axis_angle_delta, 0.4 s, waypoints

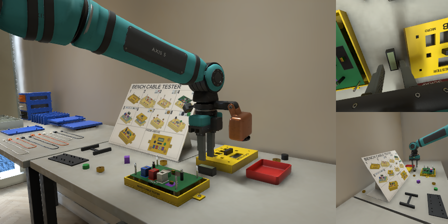R 681 -2 59, 0 0 -100, 98 17 0, 34. Camera 160 -493 281, 61 78 -13, 79 -62 -3

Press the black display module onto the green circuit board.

position: 0.1 0.0 -0.8; rotation: 0.14 -0.99 -0.09 0.3
